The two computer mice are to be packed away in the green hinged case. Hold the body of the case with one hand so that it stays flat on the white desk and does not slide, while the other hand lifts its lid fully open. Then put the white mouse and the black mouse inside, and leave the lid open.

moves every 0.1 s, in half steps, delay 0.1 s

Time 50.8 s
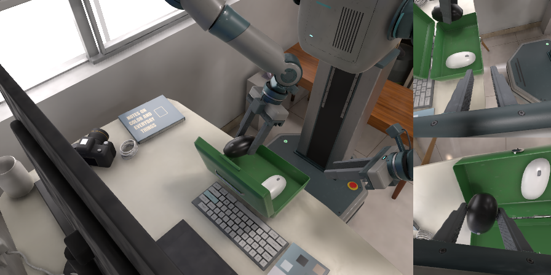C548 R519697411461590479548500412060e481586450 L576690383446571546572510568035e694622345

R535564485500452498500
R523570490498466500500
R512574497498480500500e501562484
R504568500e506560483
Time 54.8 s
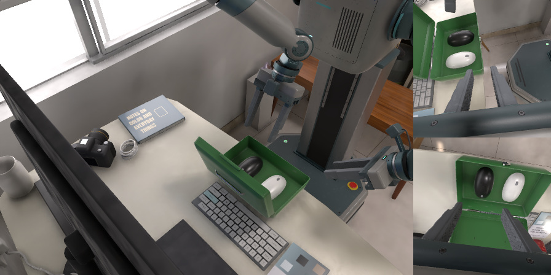C548 R528682412468590470569500427078e484572454 L576690383446571546572510568035e694622345

hold
hold
hold
hold
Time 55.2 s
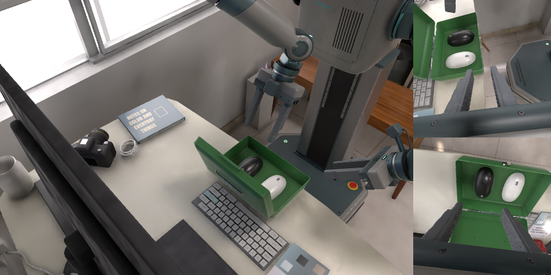C548 R528682412468590470569500427078e484572454 L576690383446571546572510568035e694622345

done
